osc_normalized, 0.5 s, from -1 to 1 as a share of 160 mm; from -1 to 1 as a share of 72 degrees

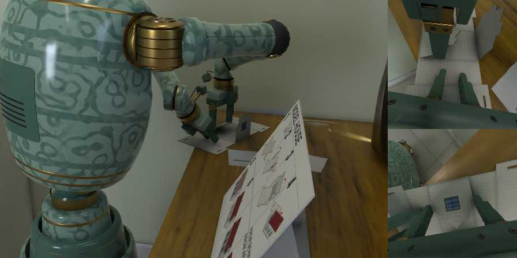R 513 -70 35, 0 1 -100, 100 9 1, 81. L 430 -101 17, 67 -8 -74, -12 -99 0, 26. Base. Camera -559 -959 566, 68 64 -37, 69 -72 3

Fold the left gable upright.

[-0.003, -0.031, -0.098, 0.000, 0.000, 0.000, -0.38, 0.000, 0.000, 0.000, 0.000, 0.000, 0.000, 0.53, 0.000, 0.000, 0.000]
